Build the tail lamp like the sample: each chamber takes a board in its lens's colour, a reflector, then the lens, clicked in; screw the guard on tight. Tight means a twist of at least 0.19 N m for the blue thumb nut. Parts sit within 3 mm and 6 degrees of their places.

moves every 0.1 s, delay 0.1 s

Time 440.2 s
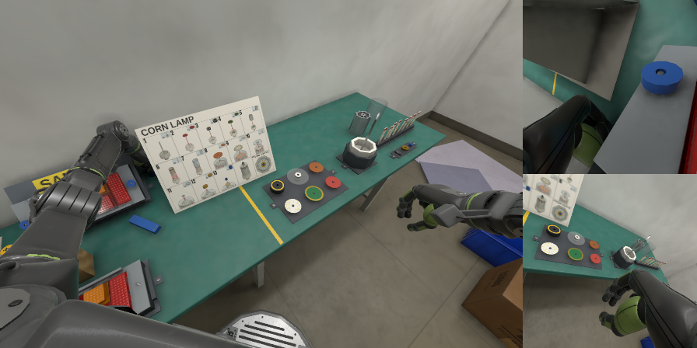C548 R586605307500600500498500600015t515532624i523562625m506563626r490540566l478539559e636559224 L388648388453584527412454488000t521456580i517452625m506456575r490460566l477461560e406588304 E512548

L500499499500500500500i500501500
hold
L499498499i500499500
hold
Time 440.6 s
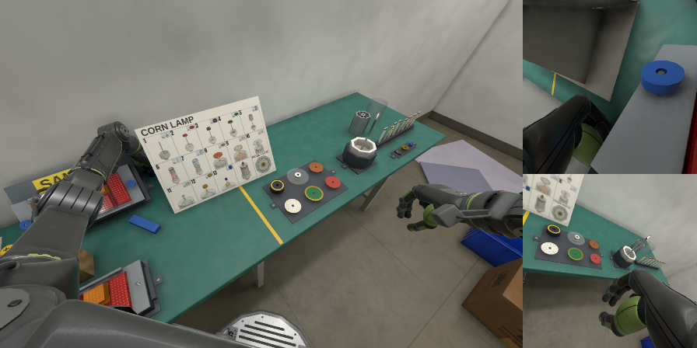C548 R586605307500600500498500600015t515532624i523562625m506563626r490540566l478539559e636559224 L388649388453584527412454488000t521456580i517453624m506456575r490460566l477461560e406588304 E512548

hold
Li500498501
Li500498501
L501499499501501500500
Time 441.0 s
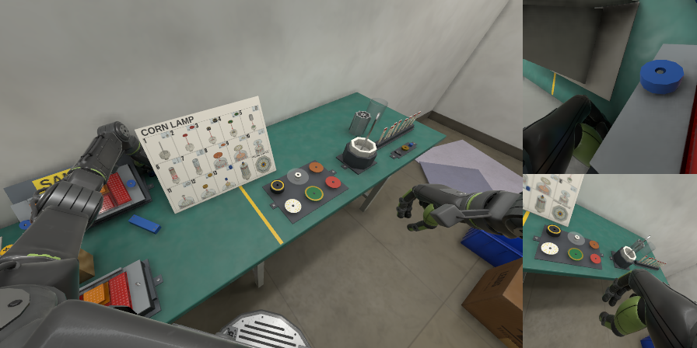C548 R586605307500600500498500600015t515532624i523562625m506563626r490540566l478539559e636559224 L388649388453584527412454488000t521456580i518454624m506456575r490460566l477461560e406588304 E512548

L500500499501501501500
L500501498
L500501498i499499500
L501501499500501499500
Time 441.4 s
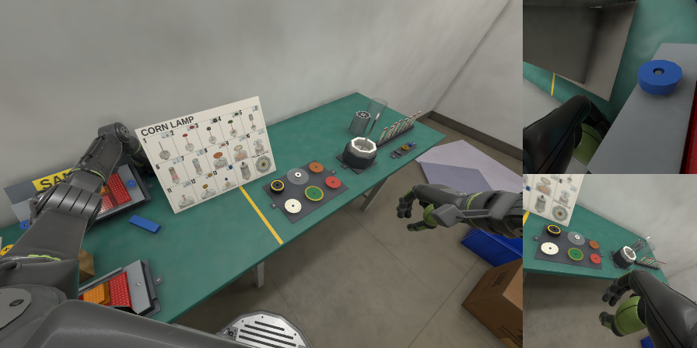C548 R586605307500600500498500600015t515532624i523562625m506563626r490540566l478539559e636559224 L388649388452583528412453488000t521456580i518453624m506456575r490460566l477461560e406588303 E512548

L502501500501501499500
L504501500502501498500
L505501500502502497500i499497501
L507501501502502497500i499494502
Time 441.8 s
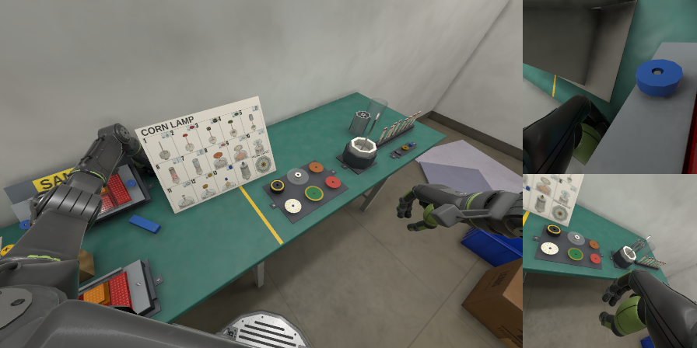C548 R586605307500600500498500600015t515532624i523562625m506563626r490540566l478539559e636559224 L389650388454584530411456489000t521456580i518456623m506456575r490460566l477461560e406589303 E512548

L508501501502502497500
L507501500502502496500i499495502
L506500500502501496500i499495502
L506500500502500496500i499494502
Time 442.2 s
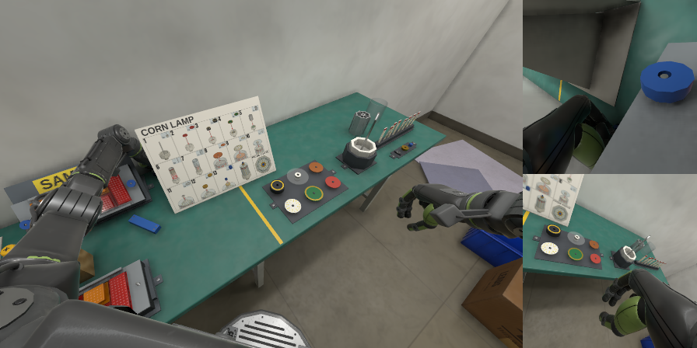C548 R586605307500600500498500600015t515532624i523562625m506563626r490540566l478539559e636559224 L392650389459585534409460490000t521456580i518456623m506456575r490460566l477461560e406590302 E512548

L507500501502499495500i498492502
L507500501502499494500
L508500501502499494500
L507500501501498495500
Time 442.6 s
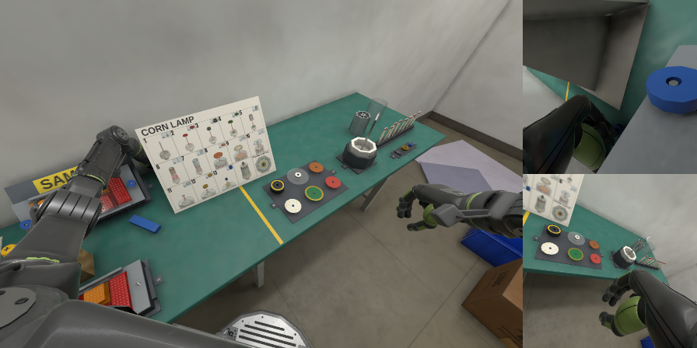C548 R586605307500600500498500600015t515532624i523562625m506563626r490540566l478539559e636559224 L395649390465586536406468488000t521456580i518454624m506456575r490460566l477461560e406591302 E512548

L506500501501498496500i498492502
L505499500501498496500
L504499500501499497500i498492502
L502500500500499498500i498492502
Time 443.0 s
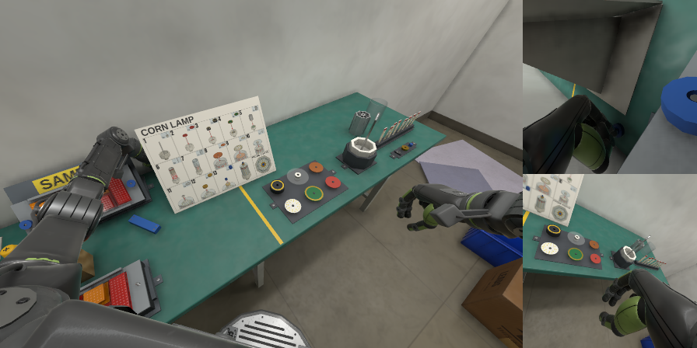C548 R586605307500600500498500600015t515532624i523562625m506563626r490540566l478539559e636559224 L398649391470588537405474485000t521456580i517452624m506456575r490460566l477461560e406592301 E512548

hold
L501500499
hold
hold
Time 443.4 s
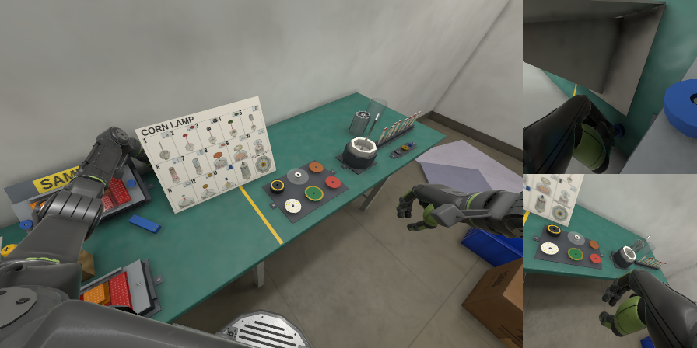C548 R586605307500600500498500600015t515532624i523562625m506563626r490540566l478539559e636559224 L398649391470588537405475484000t521456580i517453624m506456575r490460566l477461560e406592302 E512548

L502500499500499499500i498491502
L503500500499499497500
L504500501499498496500
L506500502499497495500
L507500502499496495500
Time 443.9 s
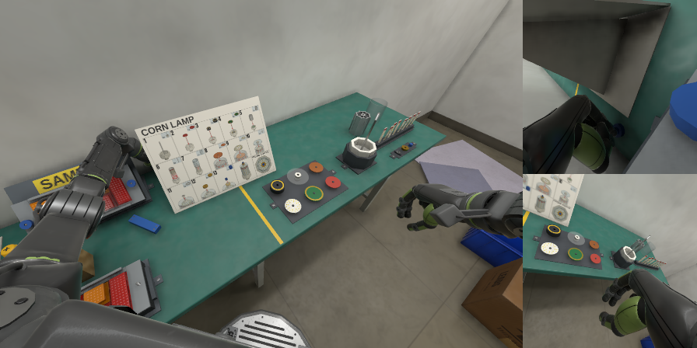C548 R586605307500600500498500600015t515532624i523562625m506563626r490540566l478539559e636559224 L399649391473589536404478482000t521456580i517452625m506456575r490460566l477461560e407591302 E512548

L508499502499496494500
L508499502500496494500
L508499501501496494500
L507499501501496494500
